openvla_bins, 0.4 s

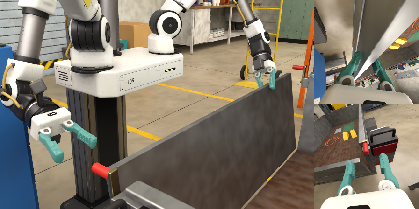R -152 79 582, 72 53 -46, -65 25 -72, 58. L 398 -64 1142, 5 95 -31, 68 -26 -68, 21. Camera 627, 0 -94 -33

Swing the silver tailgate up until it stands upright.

156 148 110 128 128 128 205 157 133 103 134 126 134 1
